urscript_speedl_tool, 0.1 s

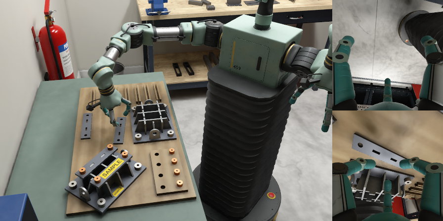R -209 825 1053, 17 98 9, -1 -9 100, 55, tips 0 -36 137, 31 18 137, -31 18 137. L 458 567 760, 0 100 0, -76 0 65, 142, tips 0 82 147, 71 -41 147, -71 -41 147. Base. Camera 1753, 0 60 80, 100 1 0

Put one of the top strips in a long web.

speedl(in_tool([-0.009, 0.012, 0.006, -0.20, 0.10, -1.18]), a=5) # right
rq_move(155) # right
set_thumb([0.000, 0.000, 0.000]) # right
set_index([0.000, 0.000, 0.000]) # right
set_middle([0.000, 0.000, 0.000]) # right
speedl(in_tool([0.000, 0.000, 0.000, 0.00, 0.00, 0.00]), a=5) # left
rq_move(0) # left
set_thumb([0.000, 0.000, 0.000]) # left
set_index([0.000, 0.000, 0.000]) # left
set_middle([0.000, 0.000, 0.000]) # left
set_base([0.000, 0.000, 0.00])
